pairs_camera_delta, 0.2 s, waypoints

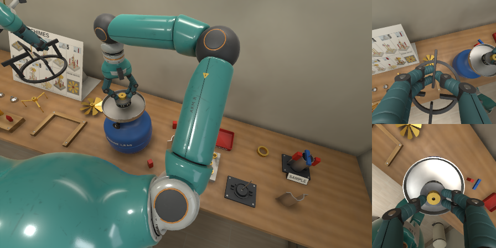R -231 -107 673, -12 61 79, 86 -33 39, 28, tips 0 -23 145, 12 22 147, -12 22 147. L -468 -255 605, 16 25 96, 82 51 -27, 0, tips 0 8 144, 12 -7 146, -12 -7 146. Camera 1502, 11 -61 -79

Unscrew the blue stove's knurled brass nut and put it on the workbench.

R: position x=+2 y=+1 z=+2 rotation rx=-3.7 ry=+19.0 rz=+24.7 grip=-8 thumb thumb_x=+0 thumb_y=+0 thumb_z=+0 index index_x=+0 index_y=-8 index_z=+0 middle middle_x=+0 middle_y=-8 middle_z=+0 | L: position x=+1 y=-1 z=-1 rotation rx=-0.2 ry=-0.1 rz=+0.0 thumb thumb_x=+0 thumb_y=-32 thumb_z=-22 index index_x=+0 index_y=+28 index_z=-17 middle middle_x=+0 middle_y=+33 middle_z=-24
